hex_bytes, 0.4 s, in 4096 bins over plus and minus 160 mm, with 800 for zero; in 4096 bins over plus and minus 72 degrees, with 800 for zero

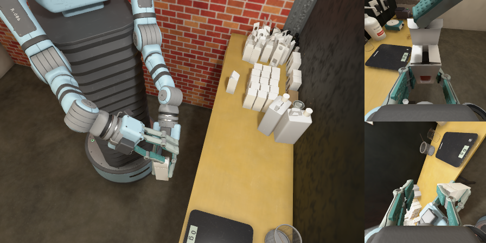R -25 591 307, 81 57 -9, -58 79 -19, 54. L -37 720 313, -9 57 -82, -99 0 11, 39. Camera 890, 3 82 57, 100 -3 0

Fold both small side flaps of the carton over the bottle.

85C7C37BC8008008008C4800800800800800800B41
